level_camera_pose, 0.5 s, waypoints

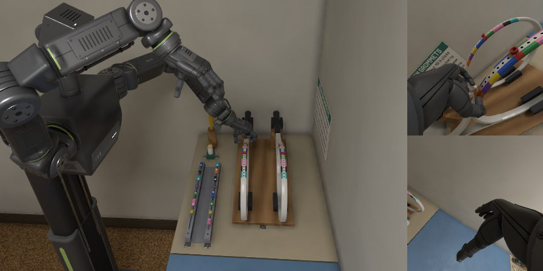R -41 375 720, 0 100 0, 98 0 -22, 81, tips 13 -10 103, 18 89 104, 3 90 105, -11 90 102, -24 88 86. L 103 845 1177, 10 99 -3, -99 10 11, 16, tips 14 -19 90, 14 -59 92, 5 -36 59, -9 -34 51, -19 -33 46. Base. Camera 1097, -4 56 83, 100 8 0
R490594430500600500598500478081t500500500i500500500m500500500r500500500l500500500 L526711544510599497401510511016t500500500i500500500m500500500r500500500l500500500 B500500500

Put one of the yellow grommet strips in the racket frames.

L525707544510599497401510511016m500500502r500500505l501500501
